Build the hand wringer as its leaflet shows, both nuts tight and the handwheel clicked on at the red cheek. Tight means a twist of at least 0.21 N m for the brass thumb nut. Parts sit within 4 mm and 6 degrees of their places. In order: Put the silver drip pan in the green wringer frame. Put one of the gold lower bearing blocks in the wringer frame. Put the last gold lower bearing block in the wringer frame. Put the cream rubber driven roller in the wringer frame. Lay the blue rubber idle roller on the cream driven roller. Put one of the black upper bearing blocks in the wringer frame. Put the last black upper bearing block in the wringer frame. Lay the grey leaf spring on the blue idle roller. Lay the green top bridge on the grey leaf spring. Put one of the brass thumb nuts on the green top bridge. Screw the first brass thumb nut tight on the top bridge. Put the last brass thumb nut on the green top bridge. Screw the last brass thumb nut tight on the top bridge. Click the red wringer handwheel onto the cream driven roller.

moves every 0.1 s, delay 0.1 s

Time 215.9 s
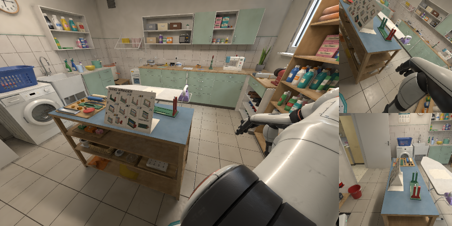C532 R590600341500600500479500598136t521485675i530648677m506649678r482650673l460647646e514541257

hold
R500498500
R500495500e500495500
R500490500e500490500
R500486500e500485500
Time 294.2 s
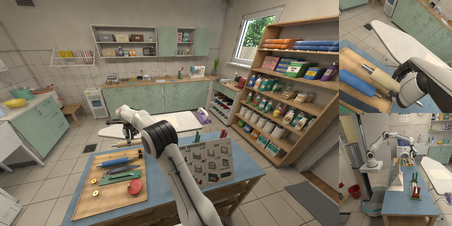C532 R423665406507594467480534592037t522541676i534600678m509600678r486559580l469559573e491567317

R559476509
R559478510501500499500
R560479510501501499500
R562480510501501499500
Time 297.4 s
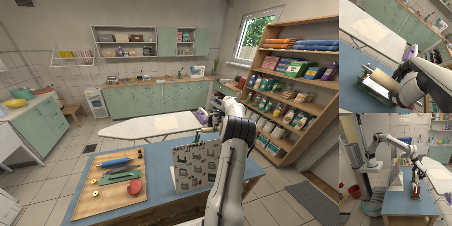C532 R587657435503598478488522597037t522541676i534600678m509600678r486560580l469559572e555568324

hold
R498500498501499500500
R498504497
R498506496
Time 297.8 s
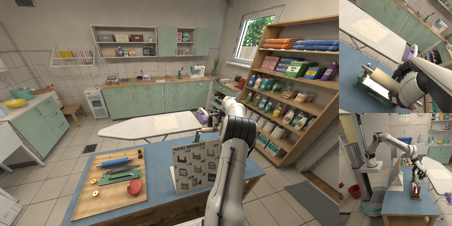C532 R587658435503598480487521597037t522541676i534600678m509600678r486560580l469559572e554567324

R499506498
R499507499
R499510499
R499515498
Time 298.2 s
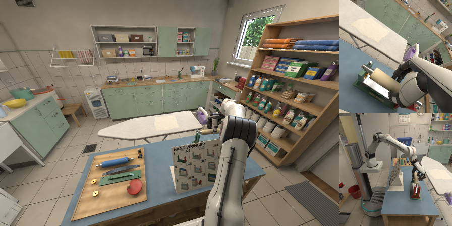C532 R587662435503598480487521597037t522541676i534600678m509600678r486560580l469559572e555568324

R499520499
R499525499
R499527499
R499524498
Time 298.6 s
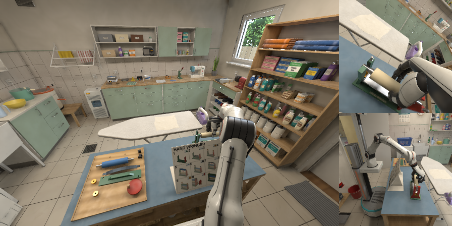C532 R587672435503598479487521597037t522541676i534600678m509600678r486560580l469559572e556570326

R499518499
R499511499
R499507499
R500504499
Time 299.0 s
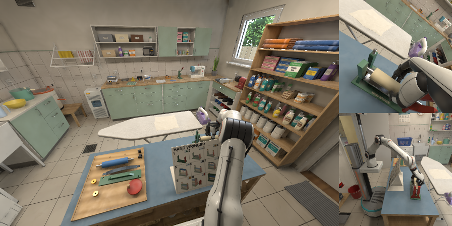C532 R587682435502598479487521597037t522541676i534600678m509600678r486560580l469559572e556573328

R499503499
hold
hold
hold
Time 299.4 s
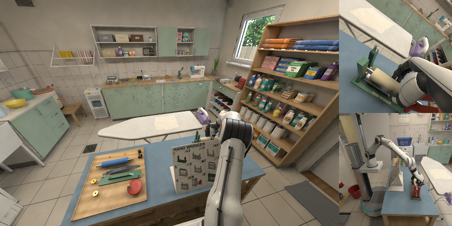C532 R587684435503598480487521597037t522541676i534600678m509600678r486560580l469559572e557574329

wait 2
R498497498
hold
R498496499
hold
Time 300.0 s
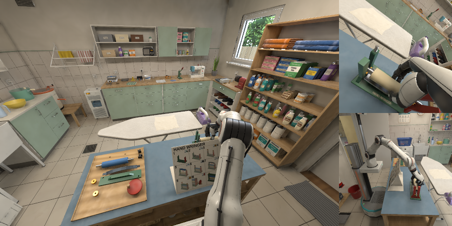C532 R586684435503598480487520597037t522541676i534600678m509600678r486560580l469559572e557573329

hold
R500499499t502523493i498487497m500487496
Rt501508498i499496499m500496499
R499498498t500499500i500501500m500501500
Rt500499500i500501500m500501500
Rt500499500i500502500m500502500
Rt500498500i500502500m500502500
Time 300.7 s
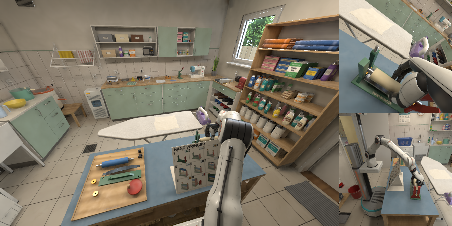C532 R586684435503598480487520597041t522539676i534602678m509602678r486560580l469559572e557573329

R500497499
R500489499
R499478499t500496500i500499500m500499500r500499502l501498503
R499466499t500495500i500498500m500498500r500499505l500498505
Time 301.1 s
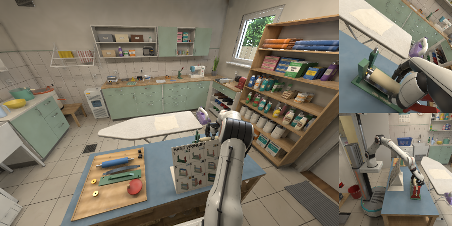C532 R586681435503598480487520597045t522537676i534603678m509603678r486560580l469559572e556573328

R498459498i500497500r500499505l501496506
R492452496r500498509l501498507
R482447494500499500500i500499500l500500505
R470449491501499500500r500499506l500501504
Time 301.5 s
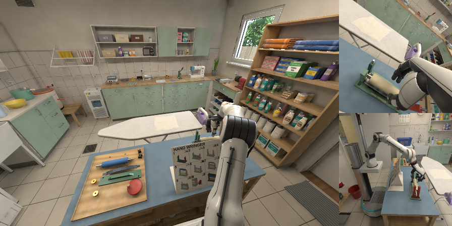C532 R584663434503598481487520597047t522533676i534601678m509602678r486557588l470555580e554567324

R460455488501499501500r500500503l501500503
R453461486501499501500t500499501r500500503l501500502
R450465485501499500500l501500502
R446469484501498501500l500500501
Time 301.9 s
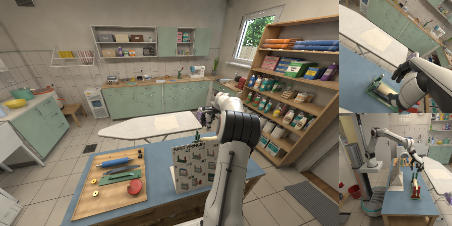C532 R567645429503599484485517598048t521532677i534600678m509601678r486557593l470556584e545556314

R445473484
R444477484500499501500
R443479483501499501500
R441482482501499501500
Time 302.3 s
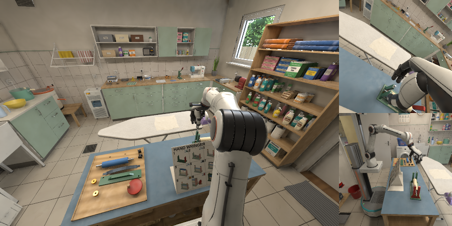C532 R543634423503599486484515598048t521532677i534600678m509601678r486557594l470556585e536548302

R442485482501499501500
R441488483
R440490482501499501500
R440494482
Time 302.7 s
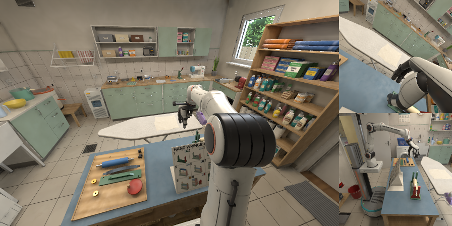C532 R518628416503599488483512598048t521532677i534600678m509601678r486557594l470556585e529543291

R441496483501499501500
R441499483501499501500
R441501482501499501500
R440503482501499501500
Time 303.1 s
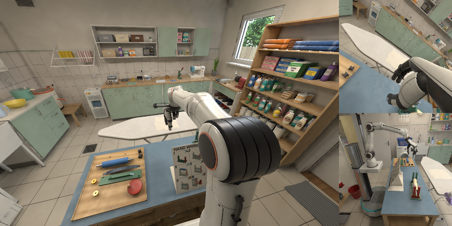C532 R492627409503599490482510598048t521532677i534600678m509601678r486557594l470556585e525542285

R442505483501499501500
R442509483501498502500
R442511483502498502500
R444514483
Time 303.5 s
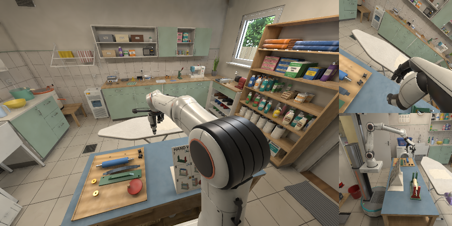C532 R466630402502600492480508598048t521532677i534600678m509601678r486557594l470556585e521542284

R444516483501499501500
R444519484501499501500
R445521484502499501500
R447525483502499502500
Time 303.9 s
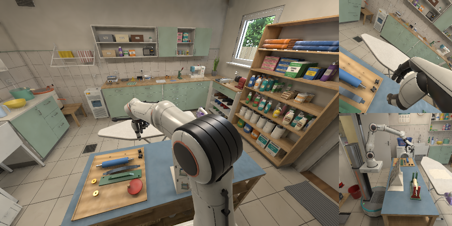C532 R442638395502600494479506598048t521532677i534600678m509601678r486557594l470556585e513543287

R448527484502499502500
R450530485
R453533486502499501500
R456537486
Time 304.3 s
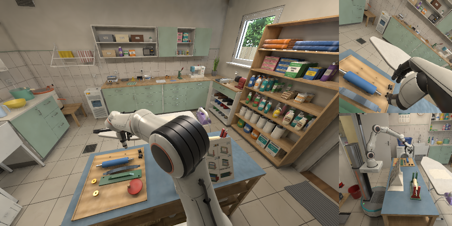C532 R422649389502600496478504597048t522532677i534600678m509601678r486557594l470556585e502548292

R460539487502499502500
R467538490502499502500
R475536492502499502500
R483532494
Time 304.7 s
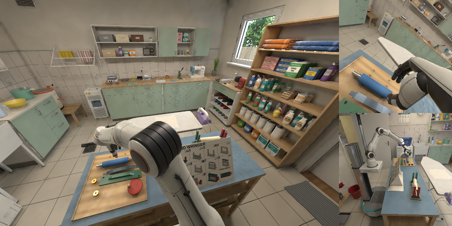C532 R402667384501600499477501597048t522532677i534600678m509601678r486557594l470556585e489555297

R489529496501499501500
R495523498
R499517499
R501508500
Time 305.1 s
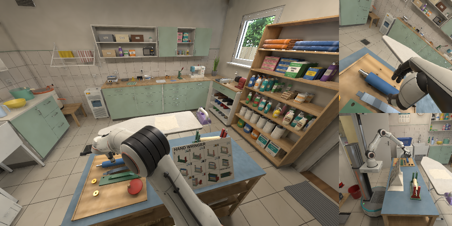C532 R397679382501600500476501597048t522532677i534600678m509601678r486557594l470556585e482561300

hold
hold
hold
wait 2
R503499500
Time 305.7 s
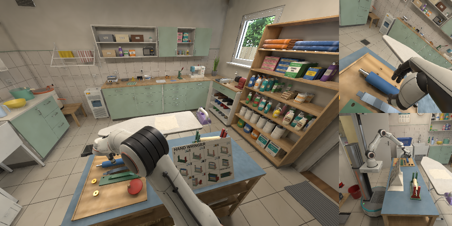C532 R397681383500600500476500597048t522532677i534600678m509601678r486557594l470556585e481562300

hold
R503498499
hold
R501499499
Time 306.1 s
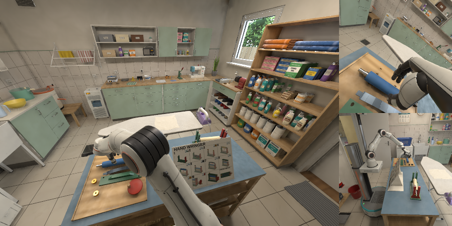C532 R398681383500600500476500597048t522532677i534600678m509601678r486557594l470556585e482562300

hold
R497504501
R493510503
R491517504500501500500
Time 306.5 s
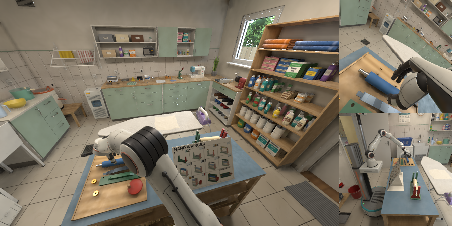C532 R396682383500600500476500597048t522532677i534600678m509601678r486557594l470556585e481562301

R492520503
R495522502
R498520501
R501517500
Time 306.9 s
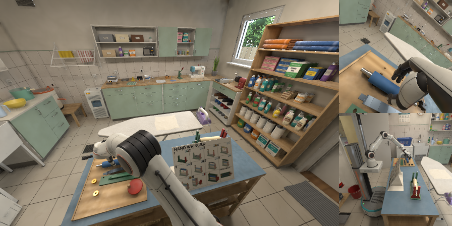C532 R393692385501600499476501597048t522532677i534600678m509601678r486557594l470556585e476568304

R501512499
R501507499
hold
hold
